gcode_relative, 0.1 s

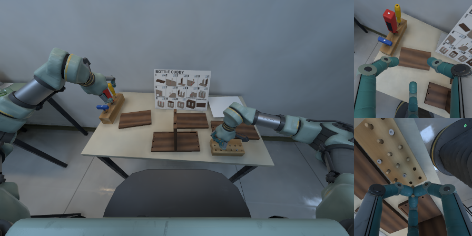R 430 -236 101, 0 0 -100, -47 88 0, 2, tips 0 -9 131, 8 4 131, -7 5 131. L 575 337 340, 60 10 -80, 65 -64 41, 64, tips 0 40 146, 35 -20 146, -35 -20 147. Base. Head 0 49. Camera 104 0 687, 66 0 -75, 0 -100 0

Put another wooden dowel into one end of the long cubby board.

T1 G91 G1 X8.3 Y8.2 Z2.0 A0.0 B0.0 C0.0 S18.2
T2 G91 G1 X0.0 Y0.0 Z0.0 A0.0 B0.0 C0.0 S64.2
